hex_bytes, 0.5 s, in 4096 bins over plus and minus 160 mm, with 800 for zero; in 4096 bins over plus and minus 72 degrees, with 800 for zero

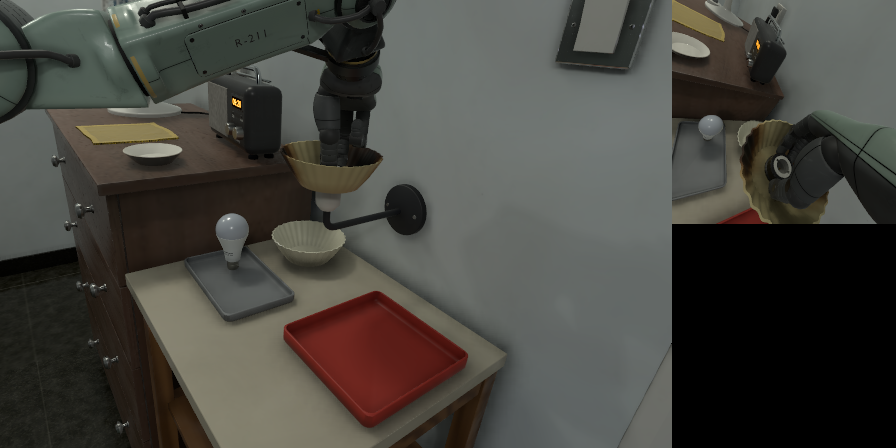R 7 173 601, 0 100 0, 9 0 100, 37, tips 19 28 148, 31 85 150, 7 84 150, -13 49 74. Camera 421, 3 40 91, 100 -9 0

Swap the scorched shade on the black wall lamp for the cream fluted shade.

7FF8047B6800800800CD08008008008008008008008008008008187BC
